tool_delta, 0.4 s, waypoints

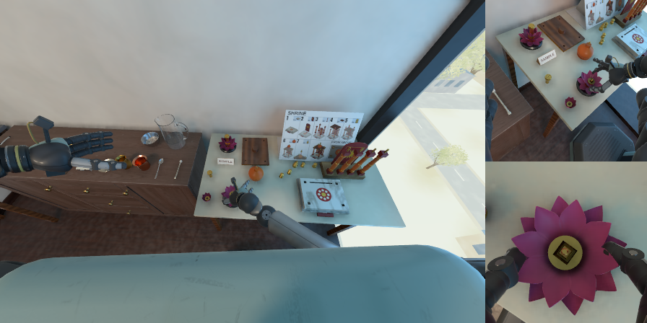R -47 776 325, -31 81 49, 85 1 52, 69, tips 0 -46 145, 23 98 133, 0 41 147, -23 98 134. L -379 375 289, 68 52 52, 67 -15 -73, 126, tips 0 76 145, 23 -74 147, 0 -74 147, -23 -74 147. Base. Camera 838, 0 83 56, 100 0 0

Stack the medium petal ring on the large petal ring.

R495500507500500500485t500502500i500500500m500497500r500501499 L500500500500500500500 B500500500
